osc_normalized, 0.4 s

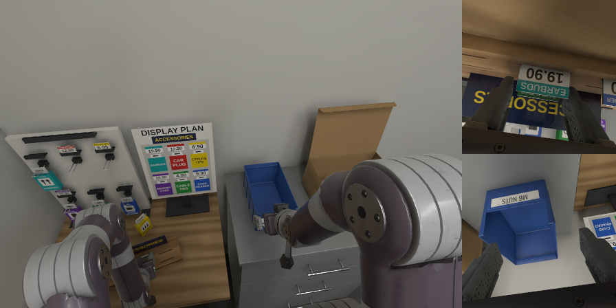R 370 -188 1049, 61 0 -80, 0 100 0, 94. L 422 267 780, 75 19 -64, -24 97 0, 60. Base. Camera 24 -11 1651, 73 -10 -68, -14 -99 0

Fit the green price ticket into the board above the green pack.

[0.000, 0.000, 0.000, 0.000, 0.000, 0.000, -1.00, 0.039, 0.013, -0.023, -0.002, -0.003, -0.003, -0.16, 0.000, 0.000, 0.000]
